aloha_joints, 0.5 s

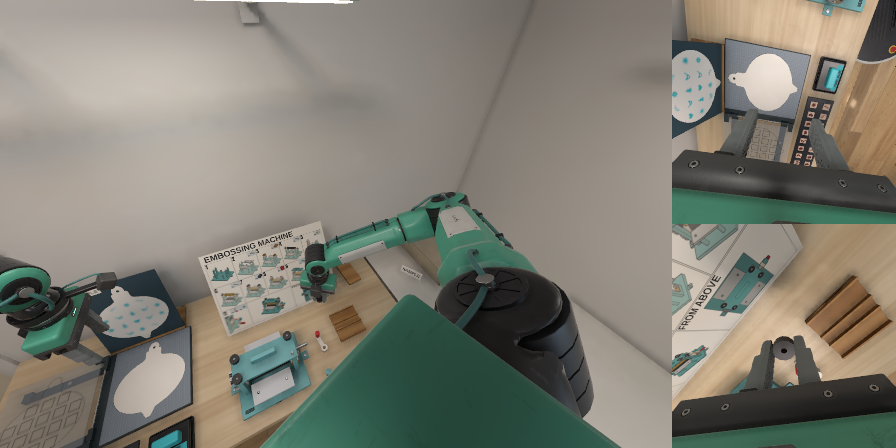R joints 53 59 -88 105 61 -66 -74, 482 -330 106, 1 0 -100, -81 -58 -1, 23. L joints 101 33 -115 96 -82 70 -48, 608 157 333, 0 0 -100, -95 31 0, 59. Torso joints 865. Base. Camera 117 -59 843, 54 -52 -66, -69 -73 0
[1.771, 0.572, -2.010, 1.682, -1.437, 1.225, -0.832, 0.54, 0.928, 1.021, -1.540, 1.826, 1.072, -1.160, -1.283, 0.21, 0.865, 0.000, 0.000, 0.000]

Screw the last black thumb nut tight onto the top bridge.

[1.772, 0.572, -2.010, 1.682, -1.437, 1.225, -0.832, 0.54, 0.994, 1.027, -1.567, 1.955, 1.078, -1.230, -1.563, 0.00, 0.864, 0.000, 0.000, 0.001]
